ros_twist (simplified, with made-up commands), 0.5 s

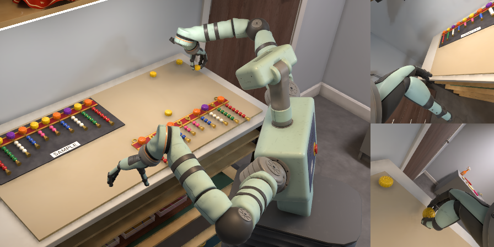R 503 -505 65, 1 0 -100, -57 -82 0, 22, tips 13 22 105, 18 56 105, 3 56 105. L 475 373 182, 0 0 -100, -96 -29 0, 81, tips 13 10 103, 18 -89 104, 3 -90 105. Base. Camera 112 1371 1227, 17 -77 -61, -96 -28 9

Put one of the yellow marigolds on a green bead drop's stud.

right_twist: {linear: {x: -0.143, y: 0.217, z: 0.010}, angular: {x: 0.01, y: 0.00, z: -0.52}}
right_gripper: {position: 0.007}
right_thumb: {thumb_x: 0.000, thumb_y: 0.000, thumb_z: 0.000}
right_index: {index_x: 0.000, index_y: 0.000, index_z: 0.000}
right_middle: {middle_x: 0.000, middle_y: 0.000, middle_z: 0.000}
left_twist: {linear: {x: 0.000, y: 0.000, z: 0.000}, angular: {x: 0.00, y: 0.00, z: 0.00}}
left_gripper: {position: 0.081}
left_thumb: {thumb_x: 0.000, thumb_y: 0.000, thumb_z: 0.000}
left_index: {index_x: 0.000, index_y: 0.000, index_z: 0.000}
left_middle: {middle_x: 0.000, middle_y: 0.000, middle_z: 0.000}
cmd_vel: {linear: {x: 0.000, y: 0.000}, angular: {z: 0.000}}
